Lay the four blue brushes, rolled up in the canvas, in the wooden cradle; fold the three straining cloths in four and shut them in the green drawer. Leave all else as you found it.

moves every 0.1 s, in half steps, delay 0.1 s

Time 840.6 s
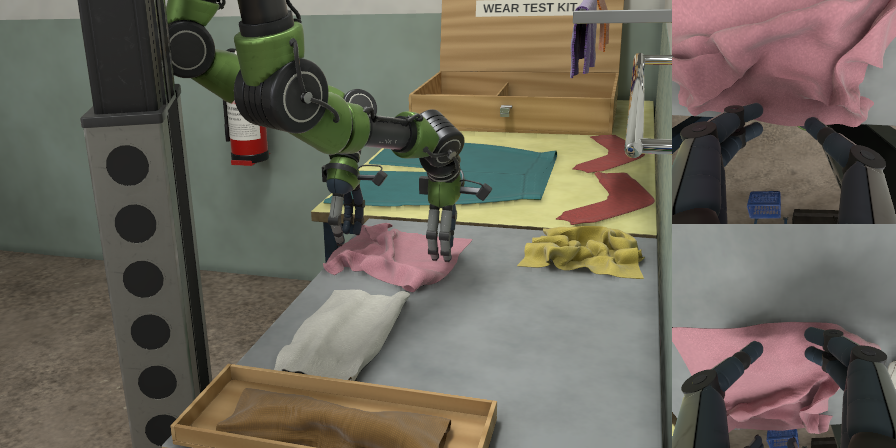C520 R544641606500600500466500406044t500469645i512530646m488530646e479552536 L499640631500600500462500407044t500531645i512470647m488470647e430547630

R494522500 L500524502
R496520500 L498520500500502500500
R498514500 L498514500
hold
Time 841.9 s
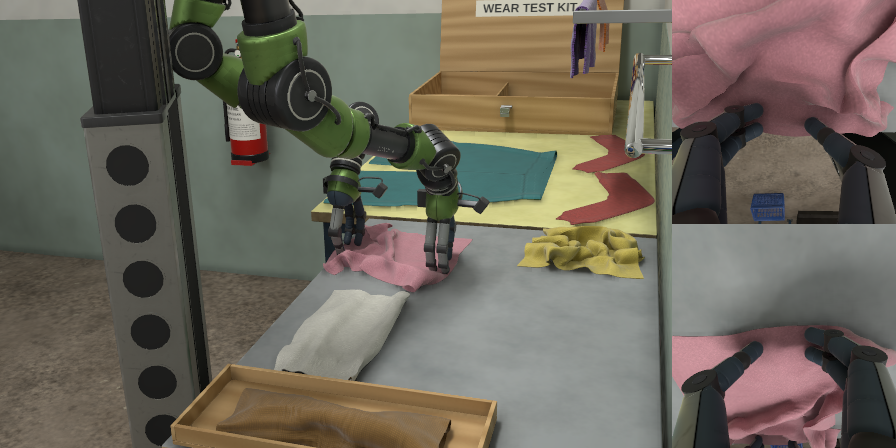C520 R543646606500600500464500407044t500469645i512530646m488530646e480552537 L499646632500600500460500408044t500531645i512470646m488470646e433548631

Rm500500501
Ri500500501
L498506500
Rt500500501 Lm500500501
Ri500500501 Li500500501
hold
Rt500504500i500496501m500496501 Lt500496500i500504501m500503501
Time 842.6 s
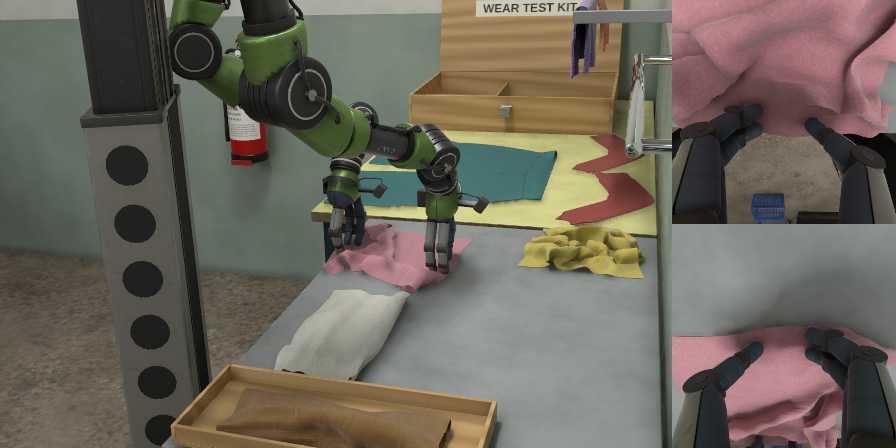C520 R544646606500600500464500407044t500469646i512530646m488530646e480552537 L499646632500600500460501408044t500531645i512470646m488470646e433548631

R498506498t500506500i500495500m500495500 L498506498t500495500i500505500m500504500
R498506498500500502500m500495500 Lt500495500i500505500m500505500
R498504500t500506500i500495500m500495500 L498504498t500495500i500505500m500505500
Rt500505500i500496500m500495500 L498504498500500500500t500495500i500505500
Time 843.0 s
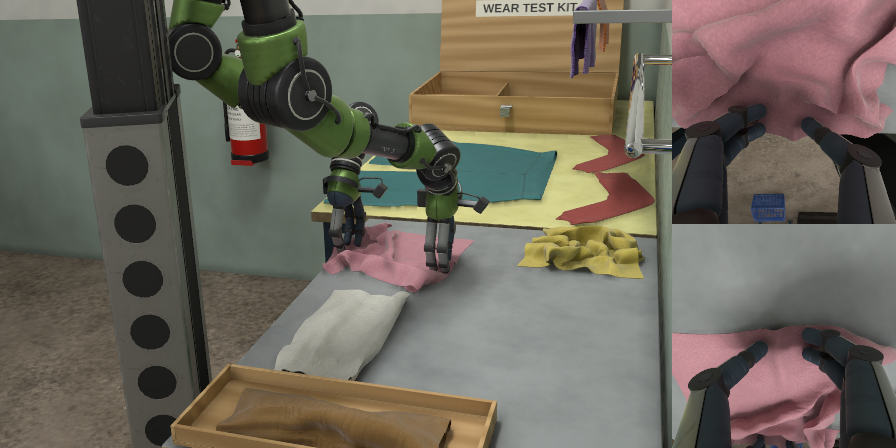C520 R544646606500600500464500407035t500474646i512526646m488526646e480552537 L499646632500600501460501408035t500527645i512474646m488474646e433548631

Rt500505500i500496500m500495500 Lt500495500i500505500m500504500
Rt500505500i500496500m500495500 Lt500495500i500505500m500504500
Rt500505500i500496500m500495500 Lt500495500i500504500
R498506498t500505500i500496500m500495500 L498506500t500495500i500504500m500504500
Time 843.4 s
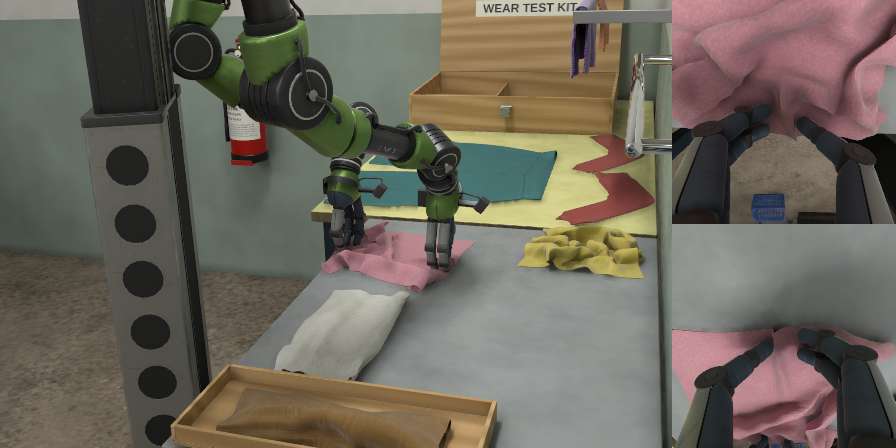C520 R544646606500600500464500407023t500481645i512522646m488521646e480552537 L499646632501600501460501408025t500522645i512480646m488478646e433548631

R498506498t500505500i500496500m500495500 Lt500495500i500504500
Rt500505500i500496500m500496500 L498504500t500495500i500504500m500503501
Rt500504500m500496500 Lt500495500i500504500m500503501
Rt500504500i500497500m500496500 Lt500495500i500504500m500504500
